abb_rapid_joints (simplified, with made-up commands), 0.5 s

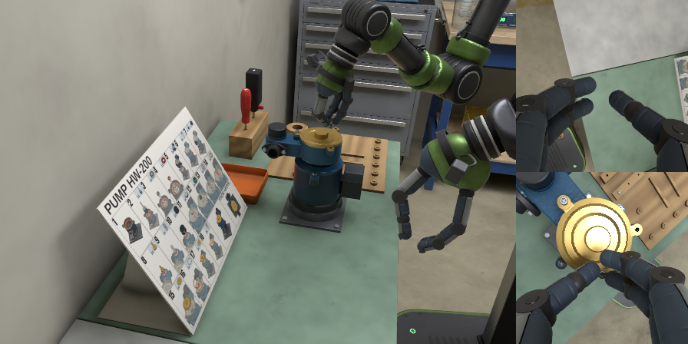R joints -34 17 110 -5 -98 162, 499 4 258, 0 -31 -95, -70 -68 22, 2, tips 0 -11 146, 12 7 146, -12 9 147. L joints 49 -6 138 43 -92 115, 400 458 293, 34 25 -91, 87 -45 20, 13, tips 0 15 145, 12 -14 147, -12 -15 147. Torso joints 723. Base. Camera 590 1042 740, 5 -85 -52, -100 -7 2
T_ROB_R: MoveAbsJ [-33.6,17.1,110.3,-4.8,-98.3,162.0], v10, fine, tool0;
T_ROB_R: g_MoveTo 1.7;
T_ROB_R: Set_thumb [0.0,-10.7,145.9];
T_ROB_R: Set_index [11.5,6.7,146.2];
T_ROB_R: Set_middle [-11.5,9.5,147.0];
T_ROB_L: MoveAbsJ [49.4,-5.9,138.4,43.2,-92.4,115.2], v10, fine, tool0;
T_ROB_L: g_MoveTo 12.8;
T_ROB_L: Set_thumb [0.0,15.3,145.2];
T_ROB_L: Set_index [11.5,-14.0,146.8];
T_ROB_L: Set_middle [-11.5,-15.1,147.0];
Set_torso [722.9];
Set_base [0.0,0.0,0.0];

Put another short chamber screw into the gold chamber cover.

T_ROB_R: MoveAbsJ [-36.1,16.7,105.5,-3.9,-93.0,161.8], v80, fine, tool0;
T_ROB_R: g_MoveTo 0.0;
T_ROB_R: Set_thumb [0.0,-9.2,145.3];
T_ROB_R: Set_index [11.5,6.6,146.1];
T_ROB_R: Set_middle [-11.5,7.9,146.5];
T_ROB_L: MoveAbsJ [49.5,-5.9,138.3,43.3,-92.4,115.2], v10, fine, tool0;
T_ROB_L: g_MoveTo 12.4;
T_ROB_L: Set_thumb [0.0,14.6,144.4];
T_ROB_L: Set_index [11.5,-14.2,146.9];
T_ROB_L: Set_middle [-11.5,-15.5,146.9];
Set_base [0.0,0.1,0.0];
